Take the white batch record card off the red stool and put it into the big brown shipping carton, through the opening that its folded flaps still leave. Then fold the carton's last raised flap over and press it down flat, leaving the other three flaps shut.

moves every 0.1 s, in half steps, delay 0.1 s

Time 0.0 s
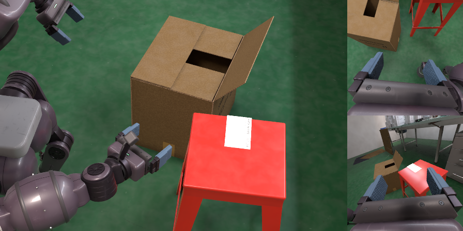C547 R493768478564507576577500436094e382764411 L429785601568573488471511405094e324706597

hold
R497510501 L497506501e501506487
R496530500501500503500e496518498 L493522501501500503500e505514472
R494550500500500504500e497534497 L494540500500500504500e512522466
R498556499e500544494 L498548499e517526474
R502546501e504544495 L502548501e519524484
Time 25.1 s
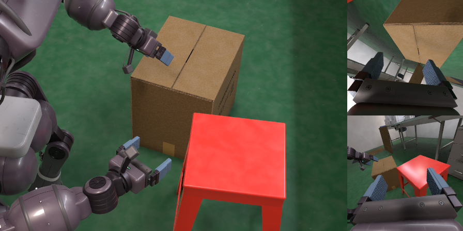C547 R493781478564507576577501436094e383776409 L497813606560577521437530572094e395754637

done
